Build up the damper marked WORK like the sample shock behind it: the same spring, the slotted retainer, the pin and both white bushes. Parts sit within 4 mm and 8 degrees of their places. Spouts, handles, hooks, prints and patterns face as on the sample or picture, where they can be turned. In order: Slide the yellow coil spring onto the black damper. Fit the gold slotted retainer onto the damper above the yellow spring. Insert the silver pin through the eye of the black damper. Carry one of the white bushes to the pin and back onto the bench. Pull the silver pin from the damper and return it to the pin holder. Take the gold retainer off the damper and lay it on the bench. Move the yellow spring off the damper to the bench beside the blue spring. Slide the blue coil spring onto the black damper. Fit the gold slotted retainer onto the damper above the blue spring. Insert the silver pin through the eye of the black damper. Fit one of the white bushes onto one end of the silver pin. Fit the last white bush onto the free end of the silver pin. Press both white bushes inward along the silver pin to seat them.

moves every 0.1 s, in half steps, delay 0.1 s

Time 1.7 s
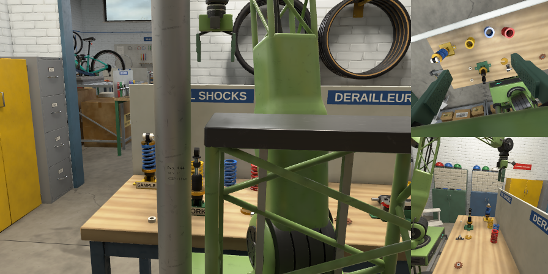C512 R508496540500600500599500488104e532412429

hold
B500498502
B500492508
B500484517
B500476525
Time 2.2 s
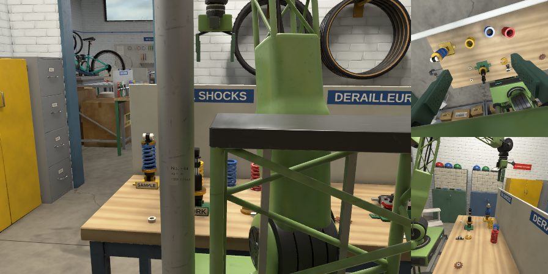C512 R507496539500600500600500490104e533412429

B500469532
B499462540
B497455547
B494448552
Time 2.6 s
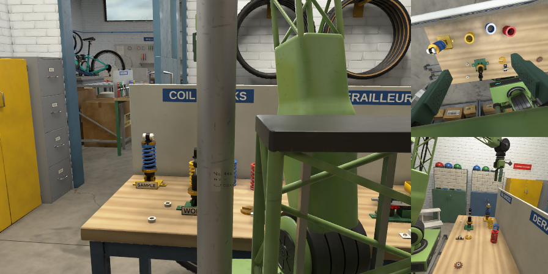C512 R505496534500600500600500501104e540412427

B492443557
B490439561
B486436565
B481434567
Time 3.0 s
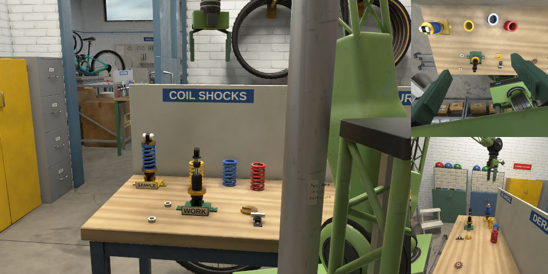C512 R503496520500600500598500518104e556412421

B478434568
B475435568
B472437567
B469440566
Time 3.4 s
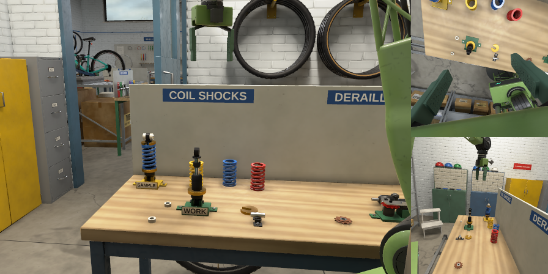C512 R504496497500600500592500538104e577412412

B468445563
B468451559
B469457554
B471463548
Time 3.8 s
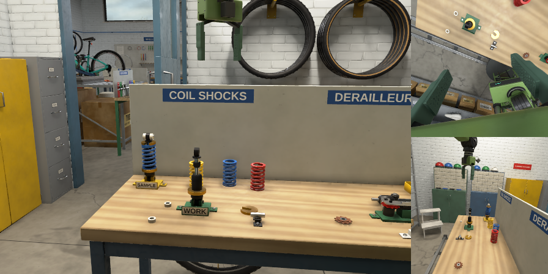C512 R509496472500600500584500555104e597412403

B473469542
B477475535
B482481528
B487487520
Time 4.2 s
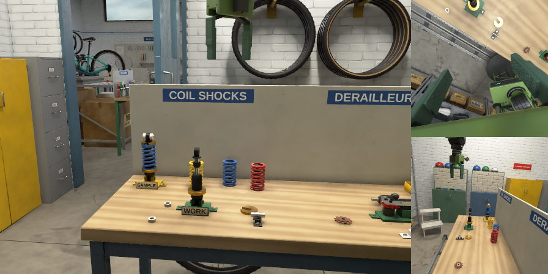C512 R514495454500600500576500564104e611412395

B492493512
hold
hold
hold
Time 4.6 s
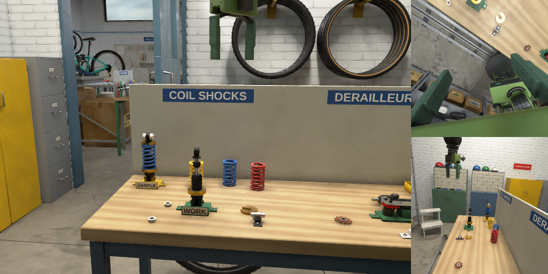C512 R515496449500600500574500567104e615412393

hold
hold
R500502500
Re498488501
Re495480503
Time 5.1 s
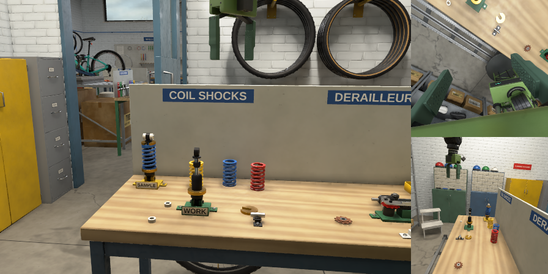C512 R515496449500600500574500567104e615412393

R500500500e495478503
R500500500e498484501
hold
R500500500
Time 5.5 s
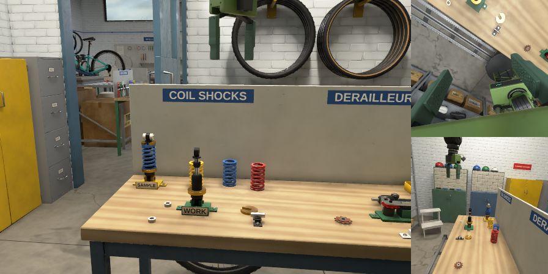C512 R515496449500600500574500567104e614408394

hold
hold
R501506511500502500500
R502516523502504501500
R502534542504506501500
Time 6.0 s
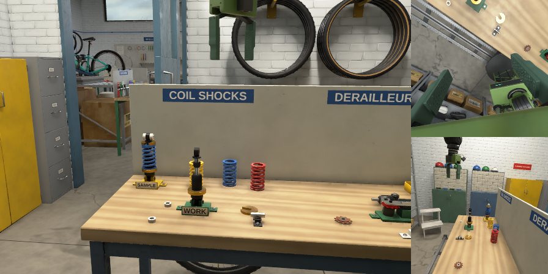C512 R516496450500600500575500566104e614408394

R504548559504510501500
R505560576503512503500
R505564583505514504500
R505564583508514502500
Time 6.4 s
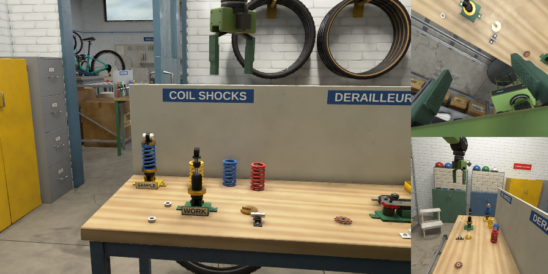C512 R516506462499600502579500561104e610410400

R505568585508514502500
R505568583508514502500
R505566583507514504500
R505568583505514504500
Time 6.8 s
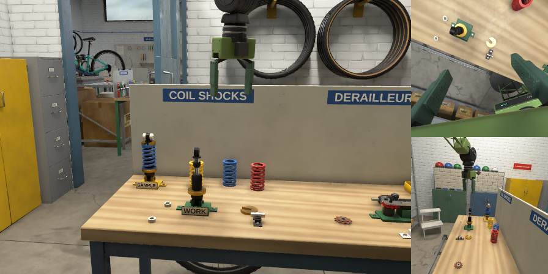C512 R517521481498600507585498552104e603413410

R507568583506514502500
R505570583508514502500
R504568580508514502468
R506570581507516504500
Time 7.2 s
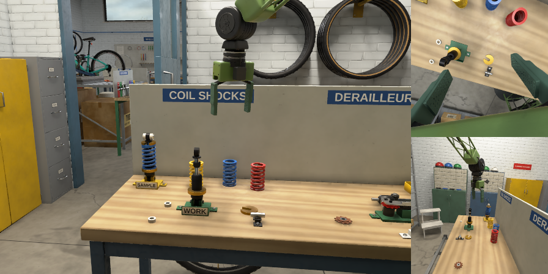C512 R519536498497599512590498543104e596419422

R504570580507514504500
R507570579508514502500
R505572578506514502500
R505574576505514504500
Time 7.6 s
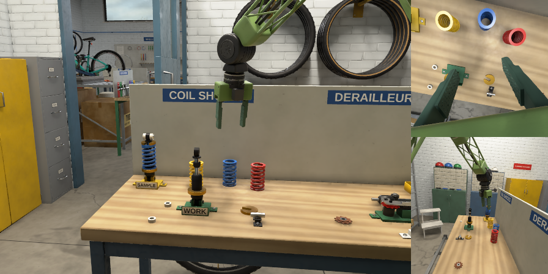C512 R520551516496599517595498532072e589426436

R505576576507514504500
R505576570508514502500
R505574562506514502500
R505564549506510502500
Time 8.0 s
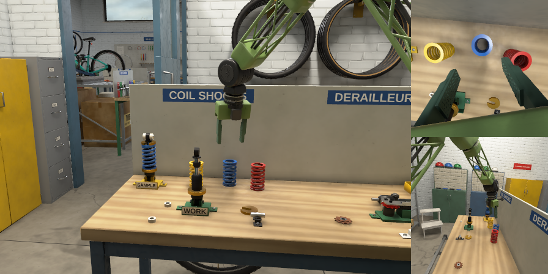C512 R521568532496598521598499522072e583435450

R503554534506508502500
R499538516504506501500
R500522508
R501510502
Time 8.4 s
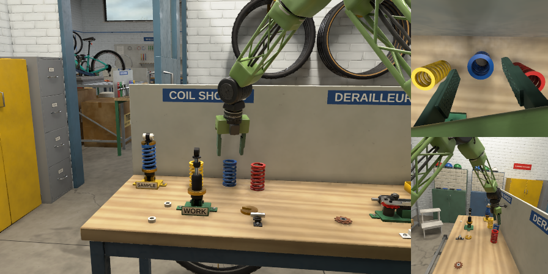C512 R521580540497597524599500515072e579442458

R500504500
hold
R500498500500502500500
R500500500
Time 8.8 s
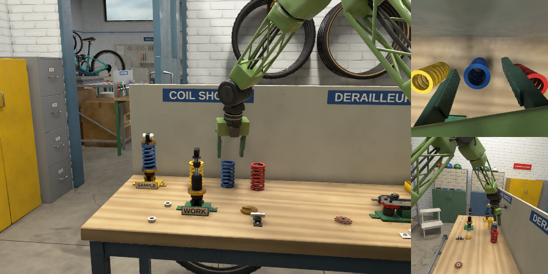C512 R522581541497597524599500515072e579443459

hold
R499500498
R496498493
R490494483
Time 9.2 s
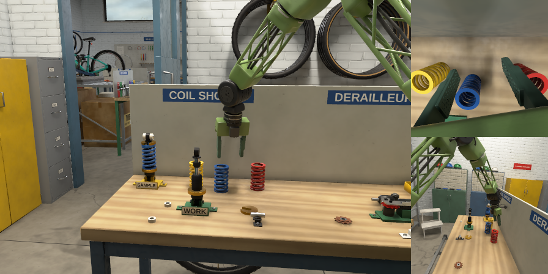C512 R522581541497597524599500514072e578443459

R482494468
R475496455
R475500455
R478502460
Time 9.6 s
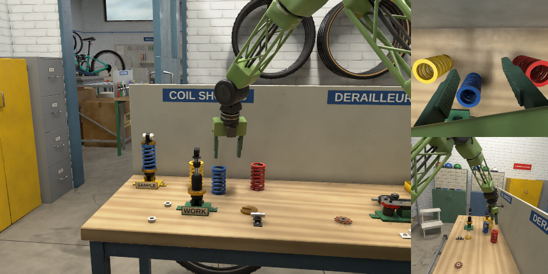C512 R518580534497597525599500514072e577441455

R485502473499498502500
R492502483
R496502491
hold
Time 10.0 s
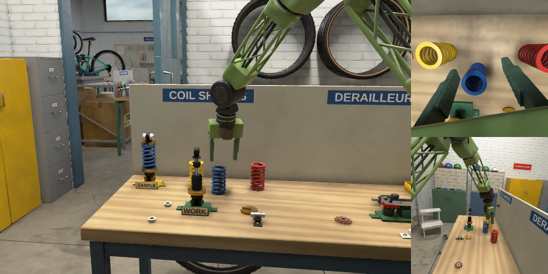C512 R515580528496597525599500515072e575440451

R500500500
hold
R499500502
R491498504
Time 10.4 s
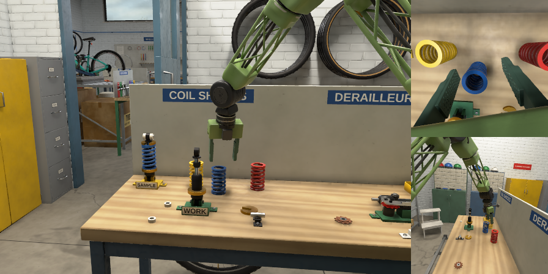C512 R514580527496597524599500515072e575440451

R481496507
R463494514
R446492522
R433496524
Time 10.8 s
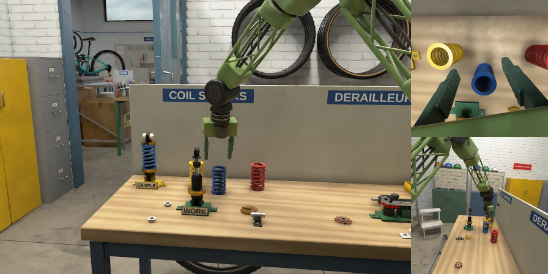C512 R508579530496597524599500515072e573442452

R430500526500502500500
R439506524
R453508518
R469504512
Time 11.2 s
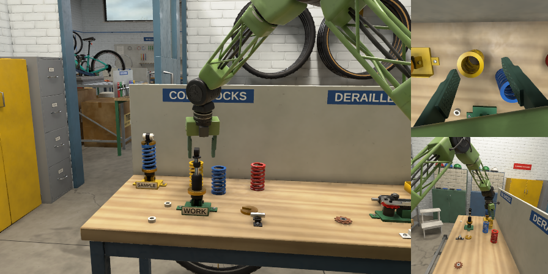C512 R494580535496597524599500514072e564449455

R481504507
hold
hold
R500500500
